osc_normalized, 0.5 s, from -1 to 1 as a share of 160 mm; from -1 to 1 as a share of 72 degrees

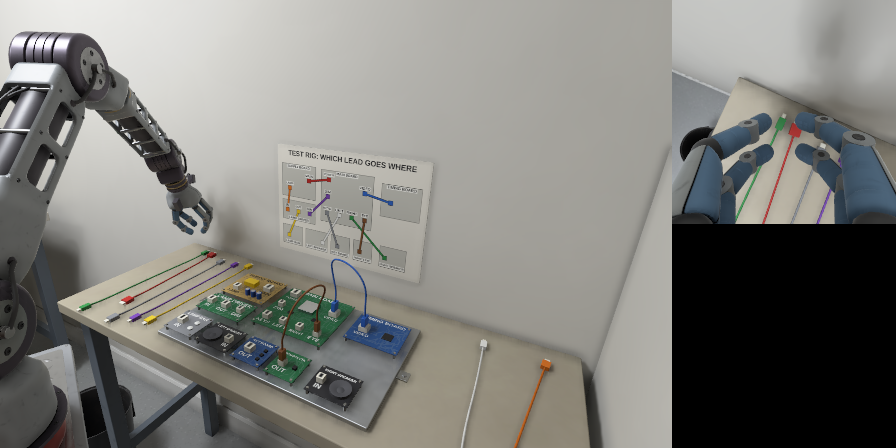R 763 536 101, 34 18 -92, 74 -65 14, 23, tips 18 -19 147, 18 19 146, -18 19 146, -18 -19 146. Base. Camera 435 -581 531, 57 74 -35, 80 -60 3

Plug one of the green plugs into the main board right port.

[0.068, -0.022, -0.040, -0.340, -0.258, 0.537, 0.64, 0.000, 0.000, 0.000, 0.000, 0.000, 0.000, 0.000, 0.000, 0.000, 0.000, 0.000, 0.000, 0.000, 0.000, 0.000]
